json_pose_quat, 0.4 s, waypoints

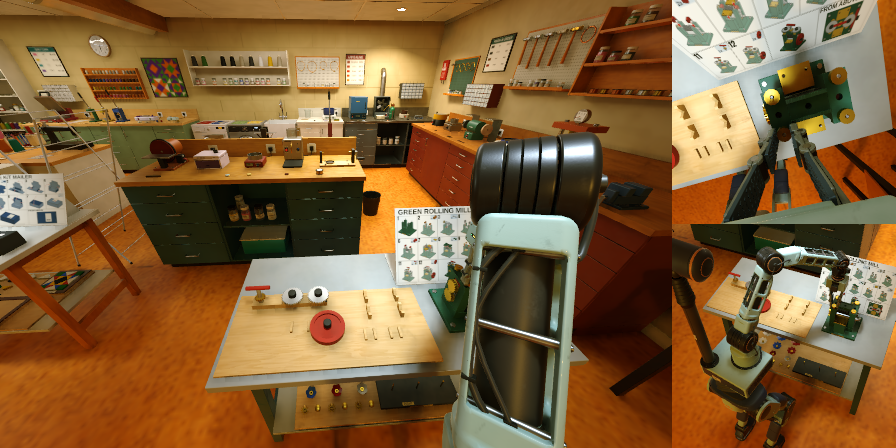R 517 -214 191, 1 0 -100, 12 -99 0, 22. Base. Camera 10 143 678, 84 8 -54, 9 -100 0
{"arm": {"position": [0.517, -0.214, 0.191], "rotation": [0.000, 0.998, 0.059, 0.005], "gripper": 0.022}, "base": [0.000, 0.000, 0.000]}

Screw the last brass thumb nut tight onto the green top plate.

{"arm": {"position": [0.514, -0.213, 0.190], "rotation": [-0.003, 0.928, -0.372, 0.000], "gripper": 0.013}}
